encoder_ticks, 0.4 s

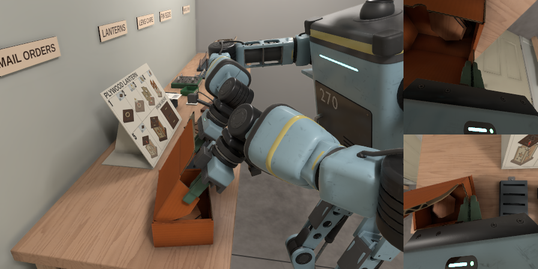R joints 100 18 -96 108 -133 89 97, 506 -30 138, 60 -5 -80, -8 -100 0, 3. L joints 100 44 -95 118 -134 73 75, 525 167 143, 61 -5 -79, 12 99 2, 3. Torso joints 486. Base. Camera 563 674 549, -12 -89 -45, -99 14 -1
3190,2251,959,3275,531,3058,3152,3,3188,2553,967,3392,529,2879,2897,3,486,0,0,2048

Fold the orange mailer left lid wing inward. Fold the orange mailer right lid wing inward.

3180,2248,932,3306,462,3074,3196,5,3160,2568,956,3431,432,2879,2948,25,485,0,0,2048
